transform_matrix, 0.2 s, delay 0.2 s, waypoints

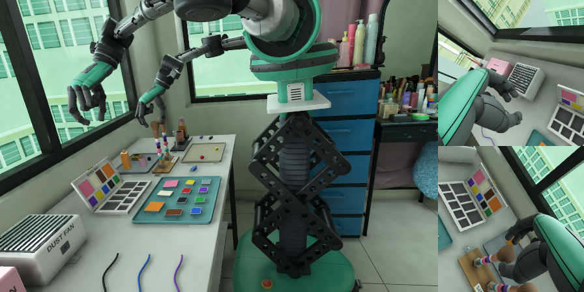R 483 83 195, 0 -2 -100, 83 56 -1, 40, tips 15 19 124, 24 75 126, 6 75 125, -10 40 66, -21 39 60. L 501 378 287, 1 0 -100, -50 -87 0, 24, tips 15 -27 125, 24 -67 126, 6 -67 125, -10 -40 66, -21 -39 60. Base. Camera 59 938 414, 20 -92 -34, -98 -18 -8
right matrix: -0.560 0.828 0.004 0.483 0.828 0.560 -0.020 0.083 -0.018 -0.008 -1.000 0.195; gripper: 0.040; thumb: 0.015 0.019 0.124; index: 0.024 0.075 0.126; middle: 0.006 0.075 0.125; ring: -0.010 0.040 0.066; little: -0.021 0.039 0.060
left matrix: 0.868 -0.496 0.006 0.501 -0.497 -0.868 0.002 0.378 0.004 -0.005 -1.000 0.287; gripper: 0.024; thumb: 0.015 -0.027 0.125; index: 0.024 -0.067 0.126; middle: 0.006 -0.067 0.125; ring: -0.010 -0.040 0.066; little: -0.021 -0.039 0.060
base: 0.000 0.000 0.000

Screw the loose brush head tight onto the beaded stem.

right matrix: -0.957 0.290 -0.001 0.484 0.289 0.957 -0.022 0.083 -0.005 -0.022 -1.000 0.194; index: 0.024 0.076 0.125; middle: 0.006 0.073 0.125; little: -0.022 0.039 0.059
left matrix: 0.868 -0.496 0.005 0.501 -0.496 -0.868 0.003 0.377 0.003 -0.005 -1.000 0.286; gripper: 0.025; ring: -0.010 -0.040 0.065
